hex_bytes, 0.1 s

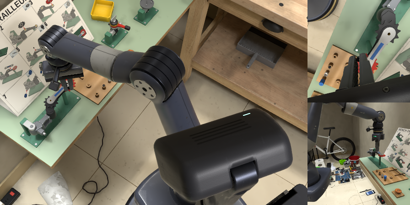R -214 1003 610, 1 100 0, -98 1 -21, 6. Base. Camera 1147, 5 87 49, 100 -6 0

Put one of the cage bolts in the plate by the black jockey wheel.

8128D77DE7FE8015D2FFF800800800
